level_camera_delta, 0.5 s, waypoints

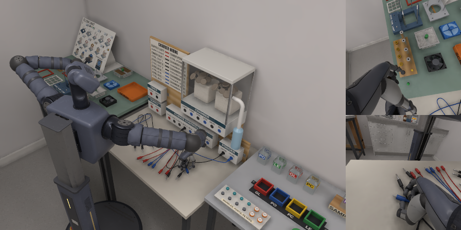R 96 1325 1195, 11 90 -43, -97 1 -24, 8, tips 18 30 106, 18 64 107, 7 44 74, -10 40 66, -21 39 60. L -541 1076 1657, 51 85 -10, 75 -50 -44, 72, tips 15 12 123, 16 -106 124, 6 -44 74, -10 -40 66, -21 -39 60. Base. Camera 2133, 1 61 79, 100 -1 0

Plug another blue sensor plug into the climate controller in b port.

R500514500500499501499t500502500i500498500m500500500r500500500l500500500 L501501500499500500499t500500500i500500500m500500500r500500499l499500501 B500500500
